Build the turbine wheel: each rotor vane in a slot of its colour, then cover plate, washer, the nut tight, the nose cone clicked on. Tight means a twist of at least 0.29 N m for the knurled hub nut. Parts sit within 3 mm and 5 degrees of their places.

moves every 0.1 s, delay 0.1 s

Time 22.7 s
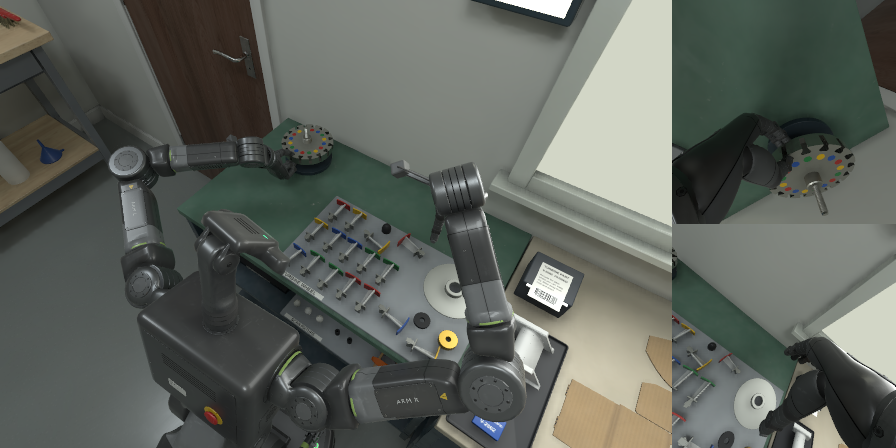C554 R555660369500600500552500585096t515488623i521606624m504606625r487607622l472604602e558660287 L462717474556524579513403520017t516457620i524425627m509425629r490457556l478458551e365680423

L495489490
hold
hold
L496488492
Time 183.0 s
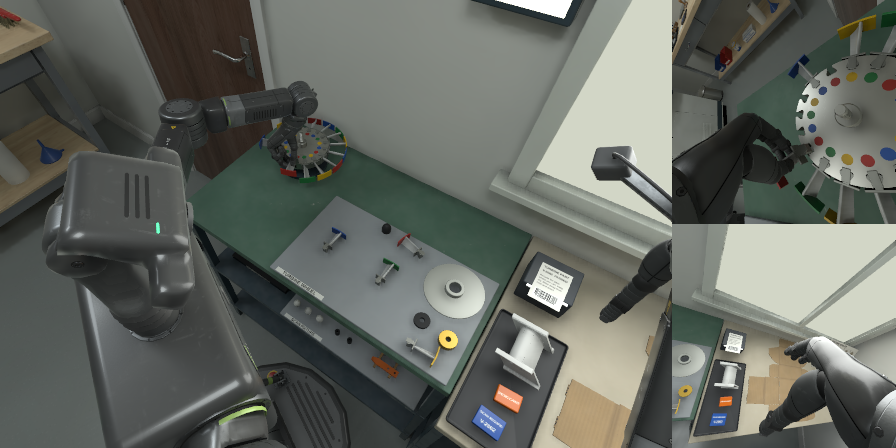C554 R587602298500600500587500550096t515488623i521606624m504606625r487607622l472604602e546605230 L462711461521594473594473478001t514462624i523447626m506445625r490458556l478458551e409647428

L499501498
L499501498
L499500499
L500500499
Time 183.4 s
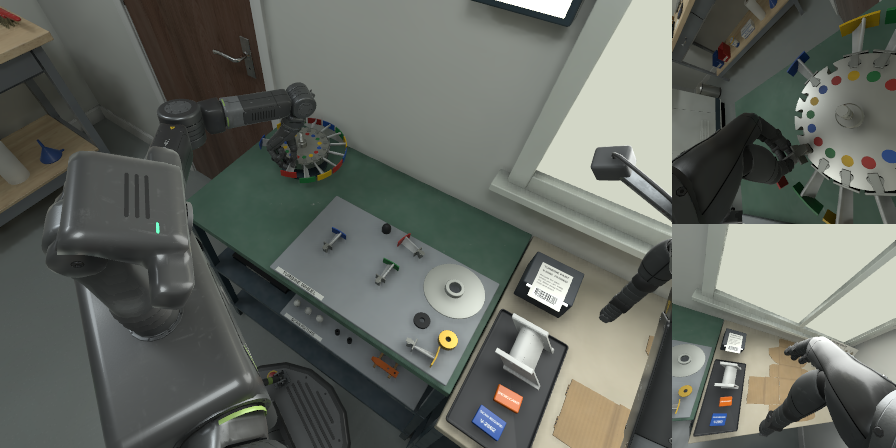C554 R587601298500600500587500550096t515488623i521606624m504606625r487607622l472604602e546605230 L462712461522594473593472478001t514462624i523447626m506445625r490458556l478458551e408648428

L500500499
L500501500
L500501500
hold
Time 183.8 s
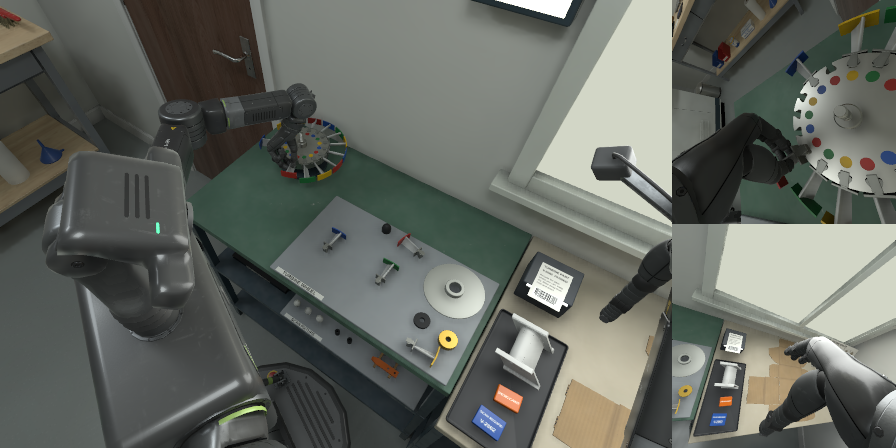C554 R587602298500600500587500550096t515488623i521606624m504606625r487607622l472604602e546605230 L462713461522594473594472478001t514462624i523447626m506445625r490458556l478458551e408648428

hold
hold
L499500499
L499503499
L500506499499500500500
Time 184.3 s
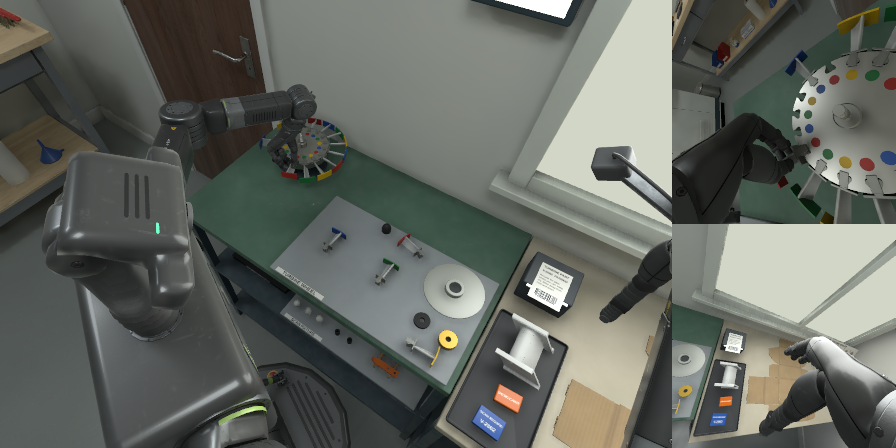C554 R587601298500600500587500550096t515488623i521606624m504606625r487607622l472604602e546605230 L462714461522594473594472478001t514462624i523447626m506445625r490458556l478458551e409648428

L500507499
L500506500
L500504499t501488496i499506498m500505498
L500502499t500496499i500502499m500502499
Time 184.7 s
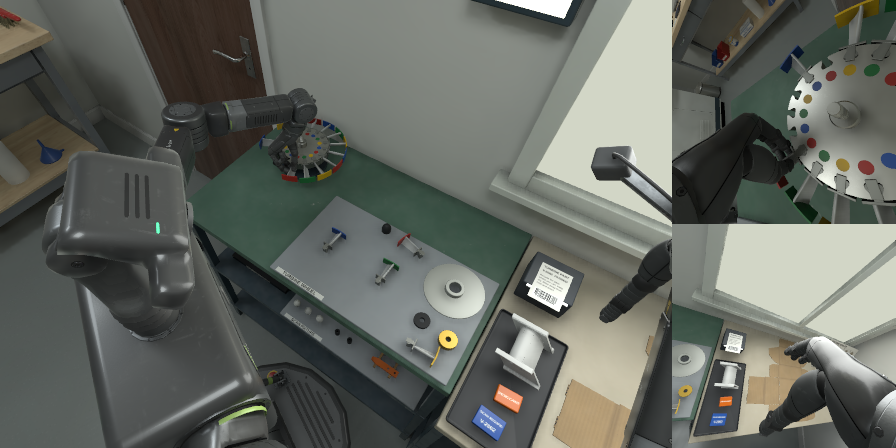C554 R587602298500600500587500550096t515488623i521606624m504606625r487607622l472604602e546605230 L462717461522594472594472479001t514462624i523447626m506445625r490458556l478458551e410650428

Lt500501500i500499500m500499500
Lt500501500m500499500
Lt501502500i499498500m500498500
L499499499500499500500t501502500i500497500m500498500
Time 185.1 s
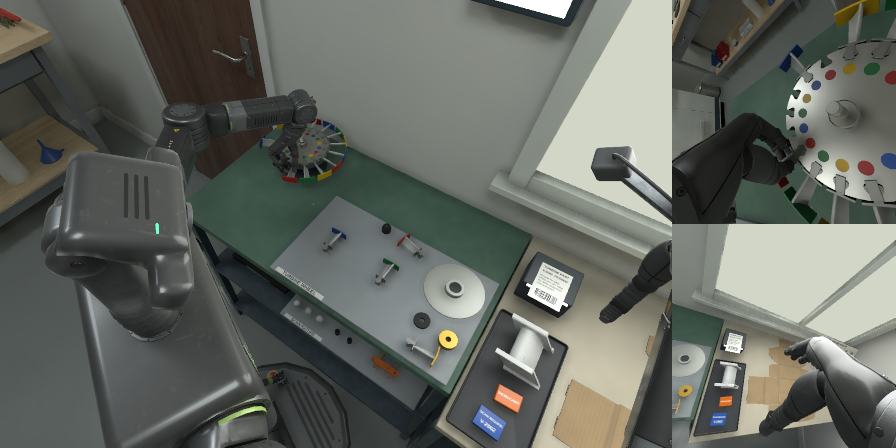C554 R587601298500600500587500550096t515488623i521606624m504606625r487607622l472604602e546605230 L462717461522594472594472479004t514464625i524445626m506443626r490458556l478458551e410650428

Lt501505500i500493500m500495500r500501501l500501501
Lr500503503l501502503
Lr500502506l501502505
L500497499t500501500
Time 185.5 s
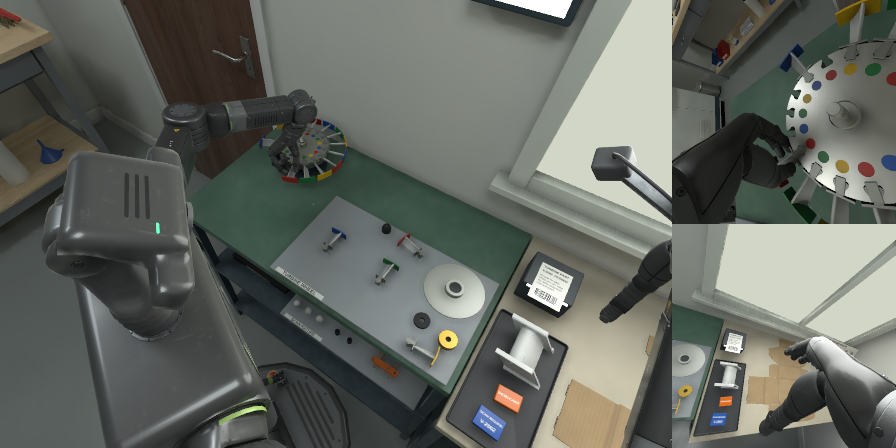C554 R587602298500600500587500550096t515488623i521606624m504606625r487607622l472604602e546605230 L462717461522594473594472479014t515468625i523439626m506439625r490460558l479460553e410650428

L500492499r500500503
L500486499r500500502l500500502
L500480499500501500500r500500502
L501477497500503500500r500500502l500500502
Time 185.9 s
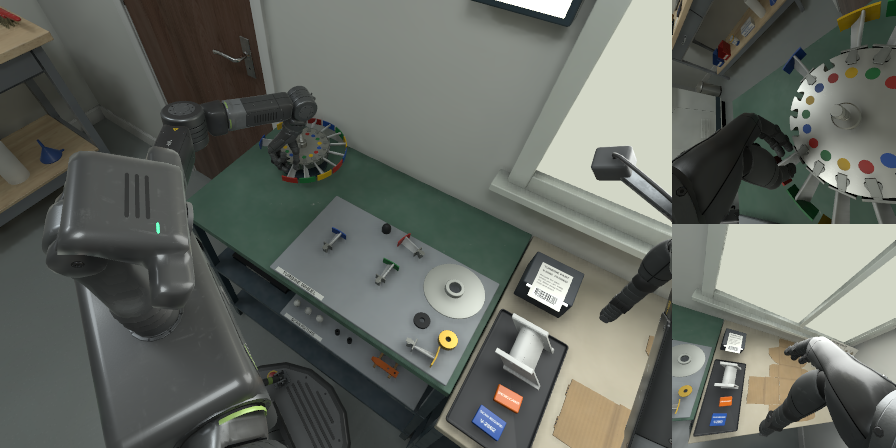C554 R587602298500600500587500550096t515488623i521606624m504606625r487607622l472604602e546605230 L462714461522594473594472479016t515469625i523438626m506438626r490460563l479461557e409649428

L503482493500510500500r500500502l500500502
L506490488500519500500r500500502
L511495483500530500500
L514498478500538500500
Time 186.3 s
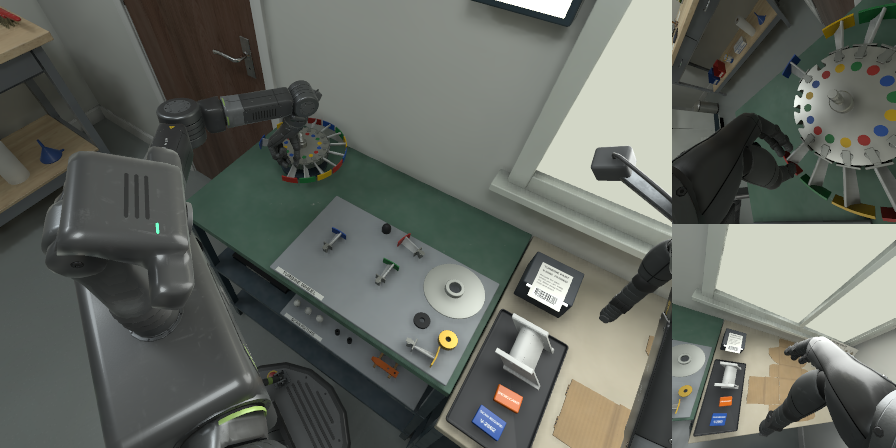C554 R587601298500600500587500550096t515488623i521606624m504606625r487607622l472604602e546605230 L464708458516594469588472461016t515469625i523438626m506438626r490460565l478461559e408647428

L516499475501542500500e497496500
L516499473501544500500e496495500
L516498472500545500500
L516499472500544500500
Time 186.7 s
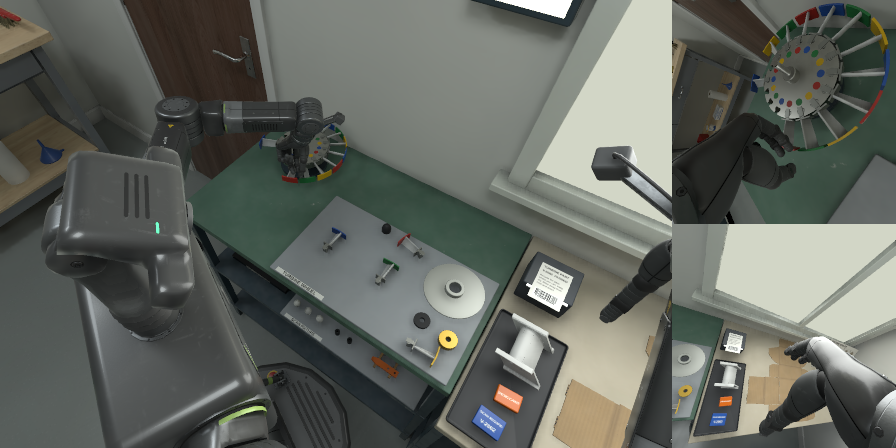C554 R587601298500600500587500550096t515488623i521606624m504606625r487607622l472604602e546605230 L470708447495594466548472417016t515469625i523438626m506438626r490460566l478461559e407646428

L516499472500545500500
L515499472500545500500
L515499472500544499500
L515499471500544499500
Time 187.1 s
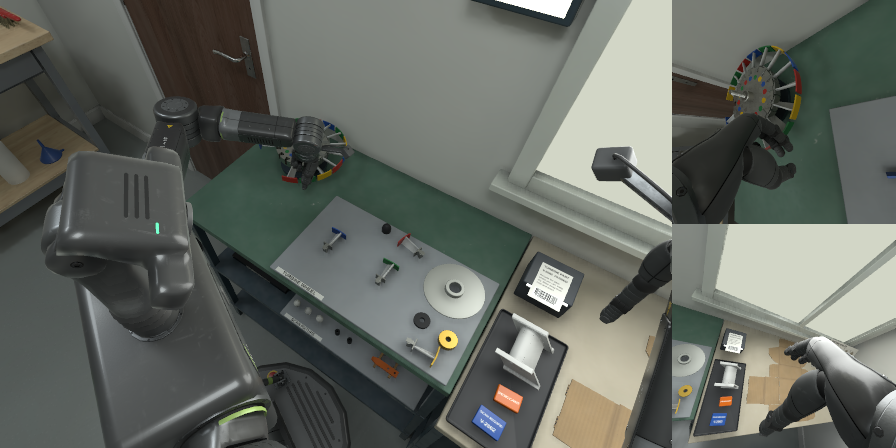C554 R587602298500600500587500550096t515488623i521606624m504606625r487607622l472604602e546605230 L476708436474594477486473405016t515469625i523438626m506438626r490460566l478461559e406646428

L515499471500545499500e497496500
L514499471500545500500
L514498472500544499500
L513499471500545499500
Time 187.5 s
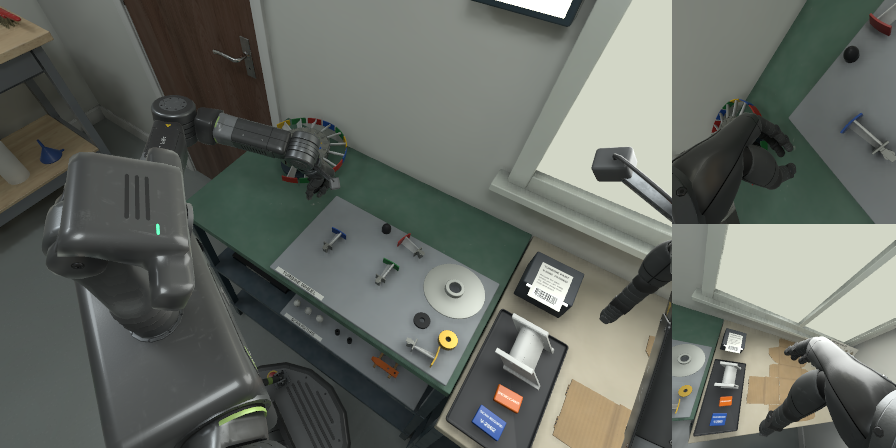C554 R587602298500600500587500550096t515488623i521606624m504606625r487607622l472604602e546605230 L483708425466594498430473433016t515469625i523438626m506438626r490460566l478461559e405645428

L512499471499545499500
L512499471499545500500
L513499472500545500500
L513500472500545499500
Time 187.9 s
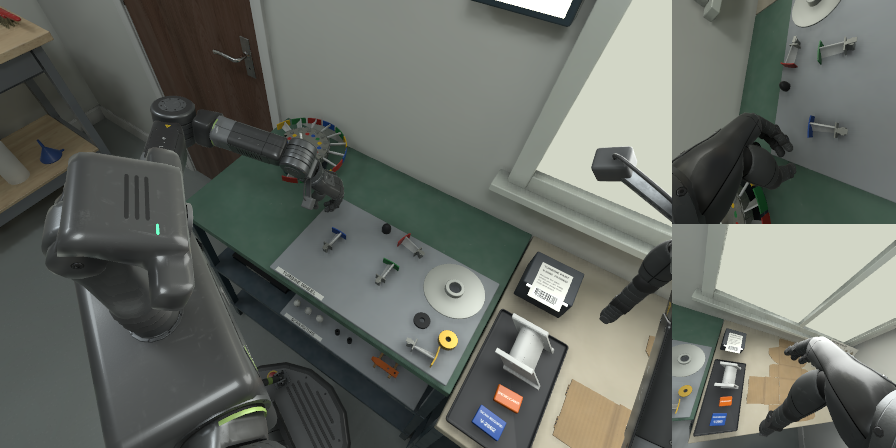C554 R587601298500600500587500550096t515488623i521606624m504606625r487607622l472604602e546605230 L489708414472594519404473490016t515469625i523438626m506438626r490460566l478461559e405646428

L511506474499543499500e507499501
L510514476499540499500
L508522481499531500500
L505526487500521500500
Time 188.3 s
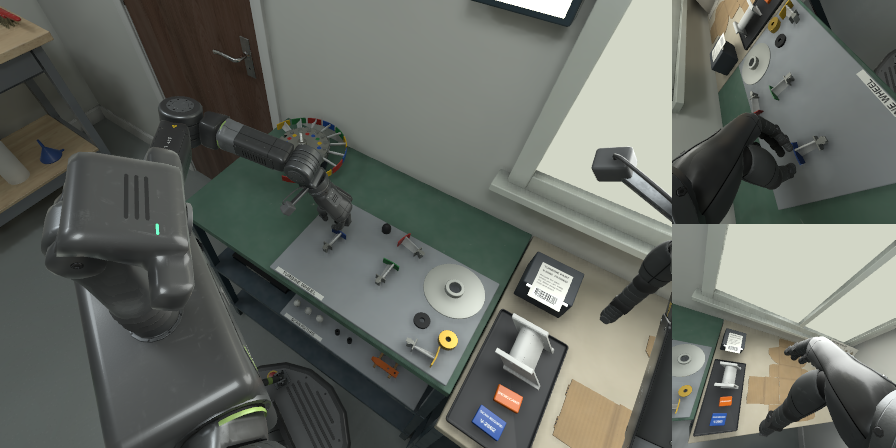C554 R587601298500600500587500550096t515488623i521606624m504606625r487607622l472604602e546605230 L494712404488594531415474547016t515469625i523438626m506438626r490460566l478461559e408646428

L502524493500512500500
L501517497
L500509499
hold
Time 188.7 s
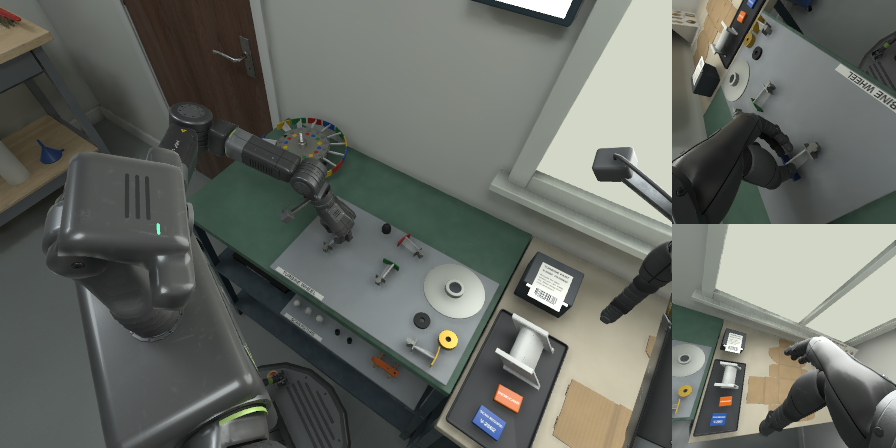C554 R587602298500600500587500550096t515488623i521606624m504606625r487607622l472604602e546605230 L496721401492594532424474559016t515469625i523438626m506438626r490460566l478461559e412650428

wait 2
L499499500
hold
L499499501
hold
L499499500
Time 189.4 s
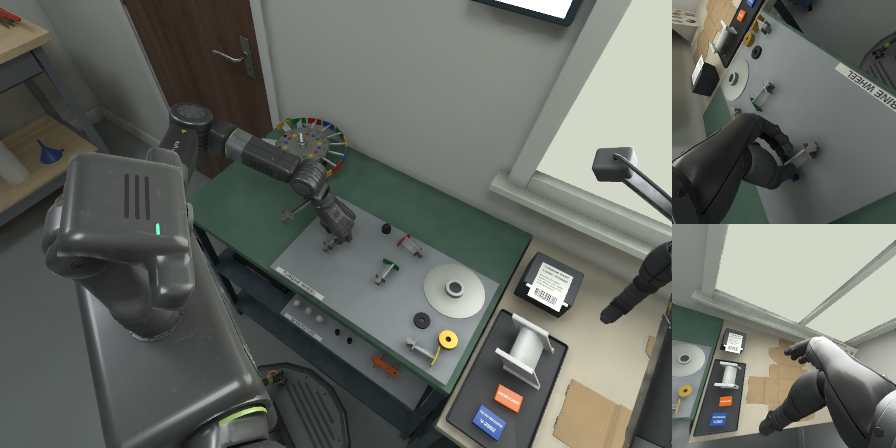C554 R587602298500600500587500550096t515488623i521606624m504606625r487607622l472604602e546605230 L496722402492594532423474559016t515469625i523438626m506438626r490460566l478461559e412650428

hold
hold
L499505500
L499510500
L499514499
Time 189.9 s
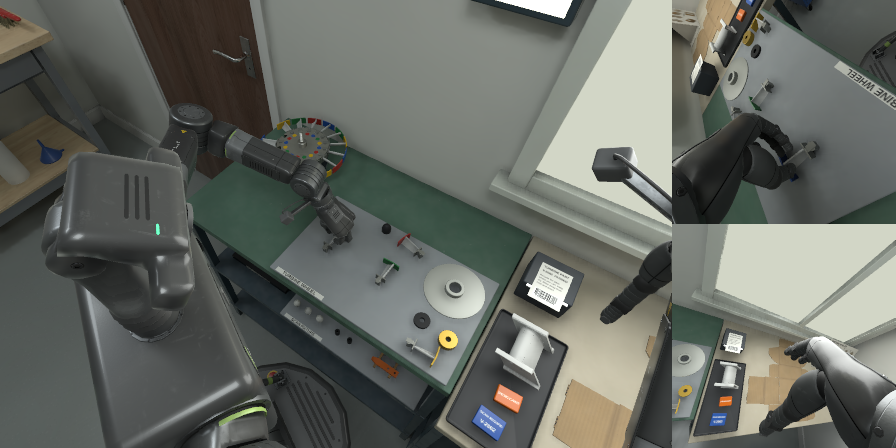C554 R587602298500600500587500550096t515488623i521606624m504606625r487607622l472604602e546605230 L495723402492594532423474559016t515469625i523438626m506438626r490460566l478461559e412651428

L500515499
L500512499
L500507500t500496500i500505500m501503500
L500503500t500494500i500507500m501505500
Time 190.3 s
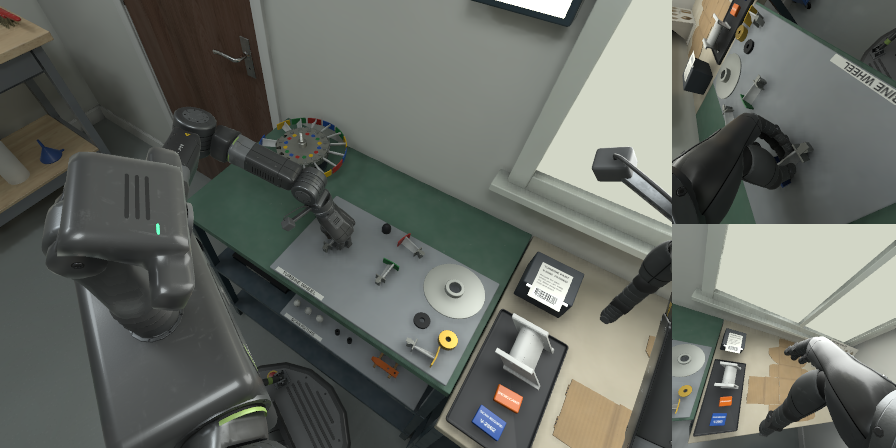C554 R587602298500600500587500550096t515488623i521606624m504606625r487607622l472604602e546605230 L496729402492594532423474559015t515469625i523438626m506438626r490460566l478461559e413653428

L499501499500501500500t500494500i500507500m500505500
Lt500494499i500507499m500506499
L499499500500500500500t500494500i500506499m500506500
L499499500500499499500t500499500i500502499m500503500
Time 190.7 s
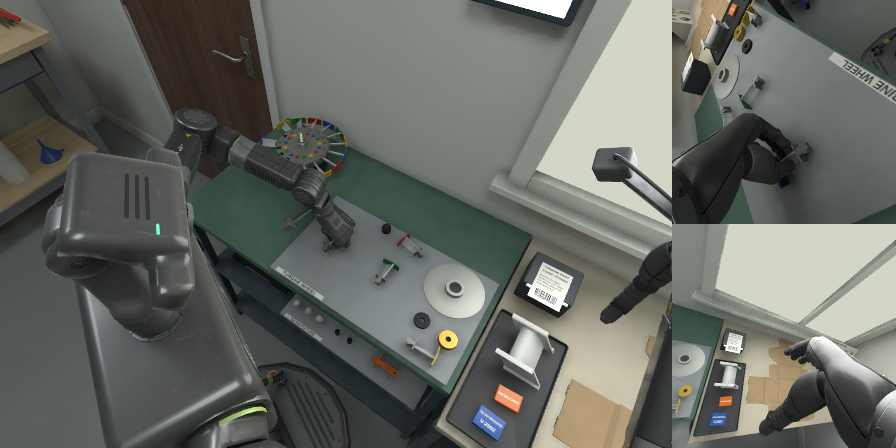C554 R587602298500600500587500550096t515488623i521606624m504606625r487607622l472604602e546605230 L496730402492594532424474559003t515463625i524445626m507444626r490460566l478461559e413654428

Lt501493497i499504498m499502498
Lt502486494i498507497m499504496r500500497l501500498
Lt502482493i498509497m499506496
Lm500507497r500500497l501499497
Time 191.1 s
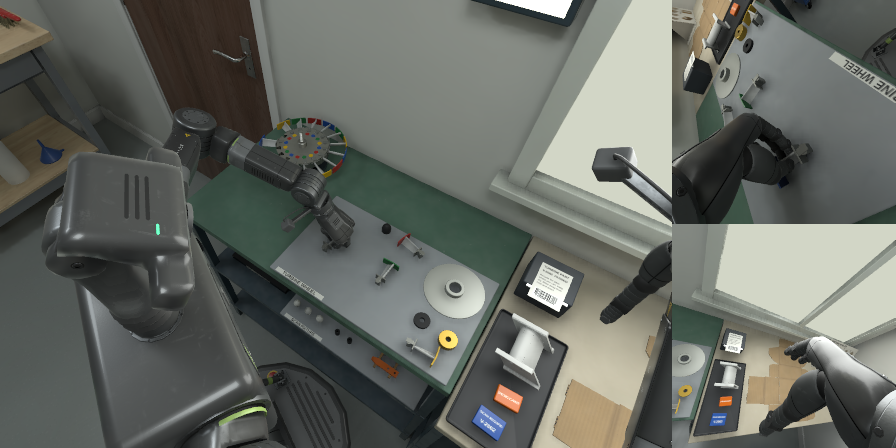C554 R587602298500600500587500550096t515488623i521606624m504606625r487607622l472604602e546605230 L495730402493595532423474559001t515462624i524446626m506445625r490460564l479461558e413654428

Lr500500497
L500498499r500500497l500500498
Lr500500497l500500498
L500498499
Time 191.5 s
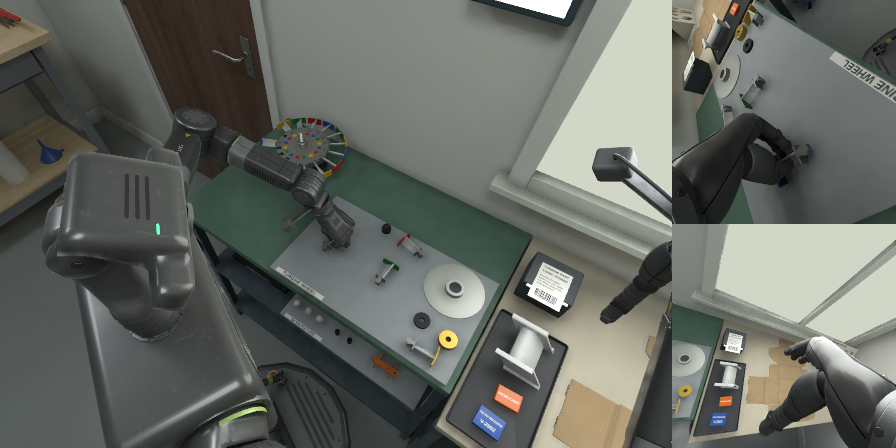C554 R587602298500600500587500550096t515488623i521606624m504606625r487607622l472604602e546605230 L496730402493595532423474559001t514462624i524447626m507445625r490460561l479460555e413654428

L500498499t503484494r500499497l500499498
hold
L500498499
Lr500499498l500499498
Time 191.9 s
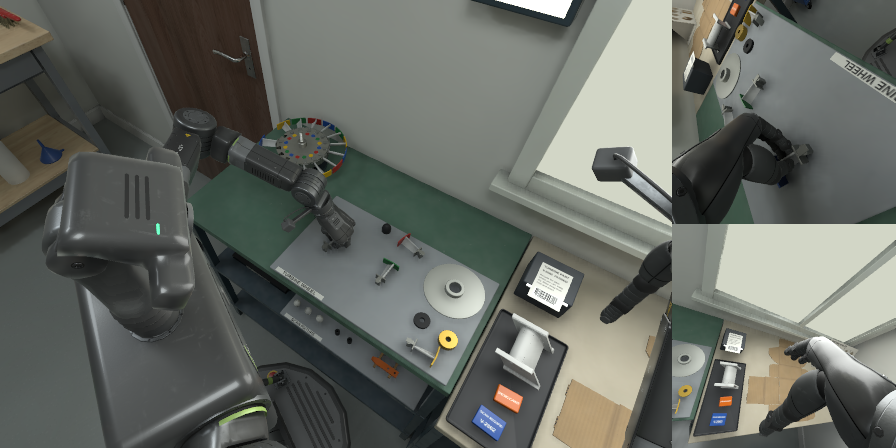C554 R587602298500600500587500550096t515488623i521606624m504606625r487607622l472604602e546605230 L496730402493595532423474559001t515462624i524447626m507445625r490459558l479459553e413654428

hold
L499495499
L499488499r499498499
L499478501500498500500
L498468503500496500500
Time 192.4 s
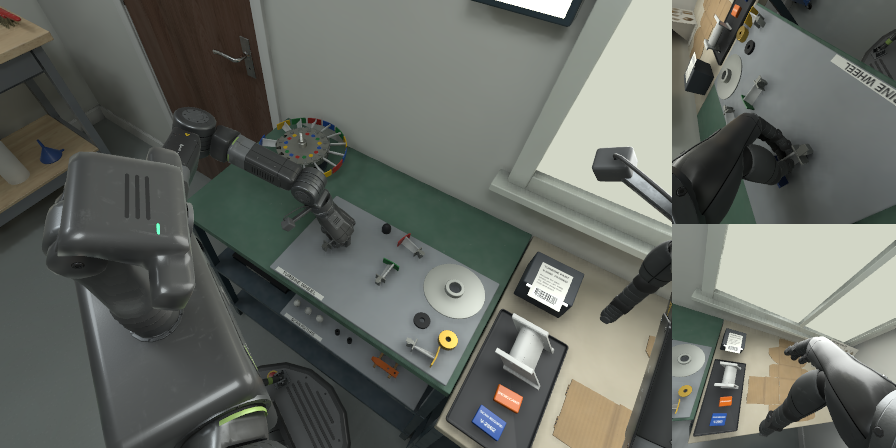C554 R587602298500600500587500550096t515488623i521606624m504606625r487607622l472604602e546605230 L496728401493595532423474559001t515462624i524447626m507445625r490458556l478458551e413653428

L494462507500489500500
L490460515500478500500
L486465522500469500500
L483473528500461500500
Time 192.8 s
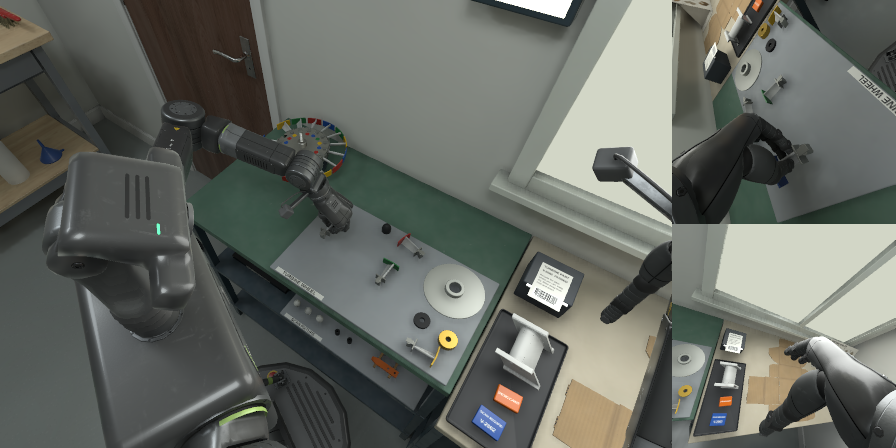C554 R587602298500600500587500550096t515488623i521606624m504606625r487607622l472604602e546605230 L493713405488595530414475545001t515462624i524447626m507445625r490457556l478458551e408648428

L481484530500457500500e484489498
L481492532500455500500
L481497533501455500500
L480499532501455500500
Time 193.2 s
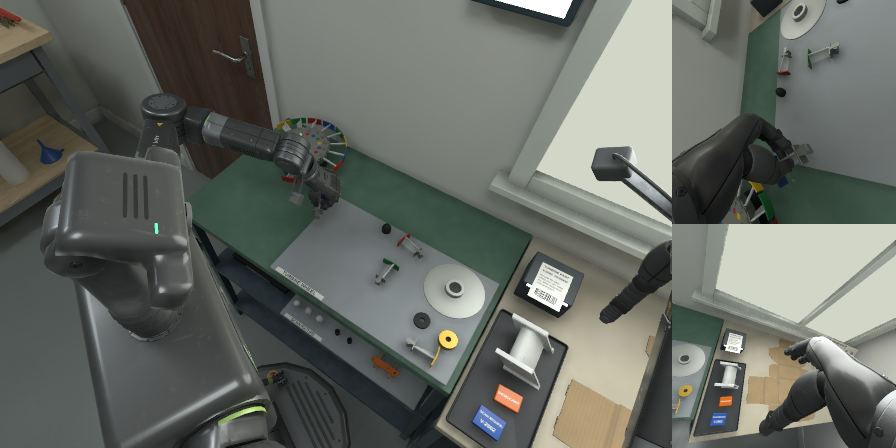C554 R587601298500600500587500550096t515488623i521606624m504606625r487607622l472604602e546605230 L485706417473595517404475488001t515462624i524447626m507445625r490457556l478458551e400643427

L480499532500455500500
L479499533500455500500
L479499533501455501500
L479498532501455501500
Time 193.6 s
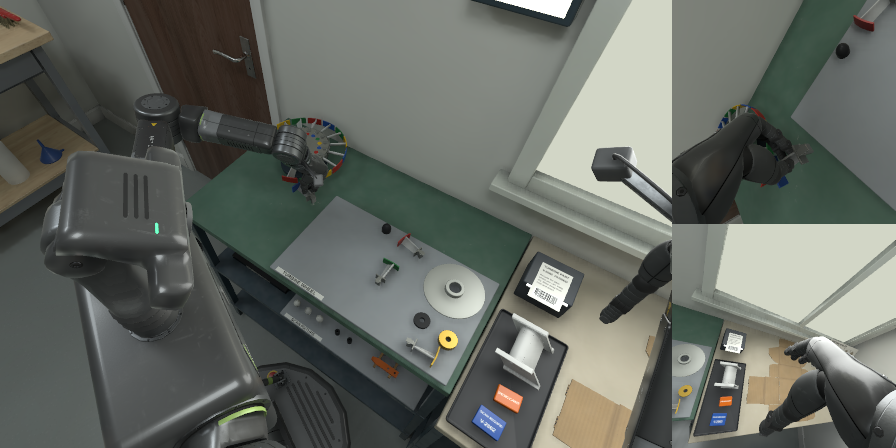C554 R587602298500600500587500550096t515488623i521606624m504606625r487607622l472604602e546605230 L476706431468595497432475431001t515462624i524447626m507445625r490457556l478458551e397643427

L479498531501455500500
L478499532501455500500
L478499532500455501500e503499501
L478499531500455501500e507497502
